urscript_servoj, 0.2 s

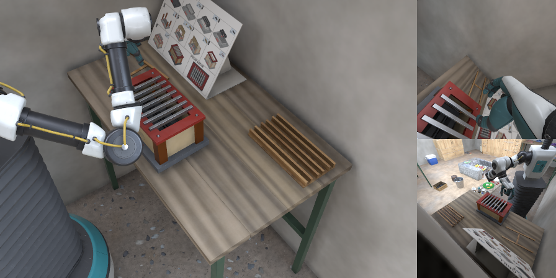R joints 34 56 122 84 -93 -26, 462 -312 267, 22 -8 -97, 48 88 3, 50, tips 15 14 124, 24 79 126, 6 79 126, -10 40 66, -21 39 59. Torso joints 311. Base. Camera -384 -939 1071, 60 27 -76, 41 -91 0
servoj([0.6002, 0.9850, 2.1316, 1.4731, -1.6216, -0.4536])
rq_move(122)
set_thumb([0.015, 0.014, 0.124])
set_index([0.024, 0.079, 0.126])
set_middle([0.006, 0.079, 0.126])
set_ring([-0.010, 0.040, 0.066])
set_little([-0.021, 0.039, 0.059])
set_torso([0.311])
set_base([0.000, 0.000, 0.0000])

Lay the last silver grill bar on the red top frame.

servoj([0.6849, 0.9614, 2.1134, 1.4932, -1.6964, -0.4289])
set_middle([0.006, 0.080, 0.126])
set_base([0.000, 0.000, 0.0002])
